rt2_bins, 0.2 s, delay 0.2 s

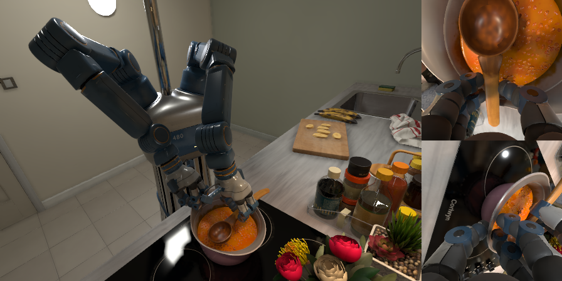R 525 -126 101, 44 27 -86, 64 58 51, 2, tips 0 -12 116, 15 16 117, -15 9 120. L 620 -39 107, 20 17 -97, -95 -20 -23, 17, tips 0 20 115, 15 -19 117, -15 -20 117. Camera 974 -283 547, -79 40 -47, 48 87 -8

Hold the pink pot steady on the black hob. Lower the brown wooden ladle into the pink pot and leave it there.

0 128 128 128 128 128 128 255 128 128 128 128 128 128 128 128 128 128 128 126 128 128 128 249 128 128 128 128 128 128 128 128 128
